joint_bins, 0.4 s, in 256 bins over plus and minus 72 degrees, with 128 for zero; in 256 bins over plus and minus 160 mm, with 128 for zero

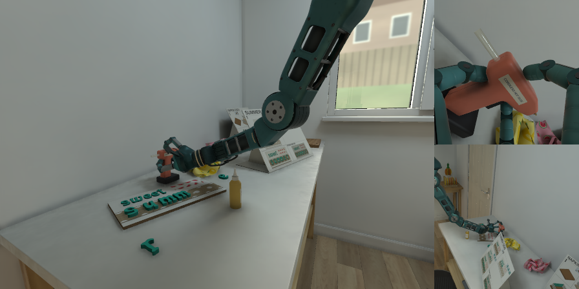R joints 2 20 48 87 -44 -36, 676 84 103, 99 15 0, 13 -88 46, 48, tips 0 -31 139, 28 16 142, -30 17 145. Torso joints 743. Base. Camera -29 463 287, 72 -67 -19, -68 -73 -3

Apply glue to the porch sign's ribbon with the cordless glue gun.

128 128 128 128 128 128 91 128 122 133 132 133 132 124 136 133 128 128 128 128
